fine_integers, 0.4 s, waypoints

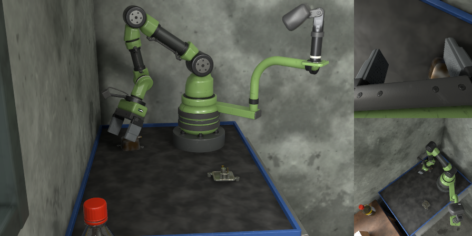R 238 -131 77, 51 -8 -85, -27 -96 -7, 94. Camera 1167 791 550, -76 -57 -31, -60 80 -1
23760,-13118,7739,29894,-4402,8492,9400

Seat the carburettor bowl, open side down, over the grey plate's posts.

21353,-13423,8115,31391,3493,10353,9400
